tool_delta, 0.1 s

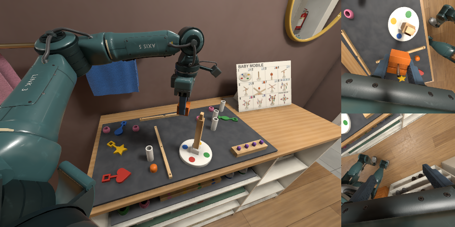R 427 127 103, -1 100 8, 100 0 3, 110. L 46 251 386, -2 100 1, -27 1 -96, 40. Base. Head 28 36. Camera 1326, 0 58 81, 100 0 0

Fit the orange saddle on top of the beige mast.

R500500500 L530501479501502517460 B500500500 E499500
